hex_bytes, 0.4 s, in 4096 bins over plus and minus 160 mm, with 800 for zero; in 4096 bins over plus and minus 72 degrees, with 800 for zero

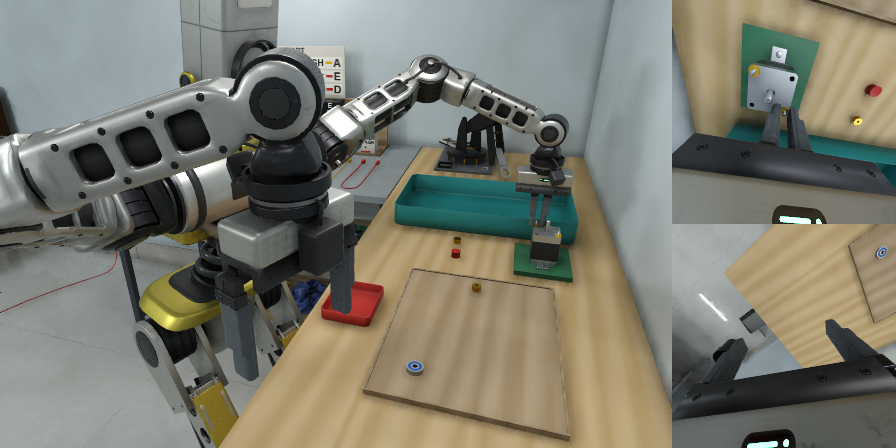R -41 270 363, 0 100 0, 66 0 75, 110. L 447 470 1015, 0 100 0, -94 0 35, 11. Base. Camera 1369, -1 42 91, 100 3 0

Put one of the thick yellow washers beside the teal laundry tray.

8008008008008008000007FE8116B4800800800FFF800800800
